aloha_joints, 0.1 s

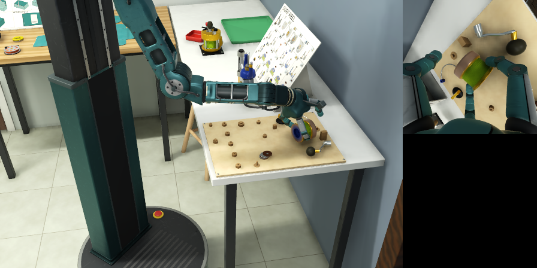R joints -31 15 73 54 -37 119, 484 349 61, 21 41 -89, -40 -79 -46, 86, tips 0 -68 152, 38 22 153, -38 22 153. Torso joints 745. Base. Camera 910 -818 883, -48 66 -57, 82 57 -3
[-0.545, 0.260, 1.271, 0.947, -0.642, 2.070, 0.58, 0.000, -0.068, 0.152, 0.038, 0.022, 0.153, -0.038, 0.022, 0.153, 0.745, 0.000, 0.000, 0.000]

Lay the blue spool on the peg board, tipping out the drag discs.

[-0.545, 0.257, 1.288, 0.932, -0.651, 2.089, 0.54, 0.000, -0.055, 0.152, 0.038, 0.022, 0.152, -0.039, 0.022, 0.152, 0.745, 0.000, 0.000, 0.000]
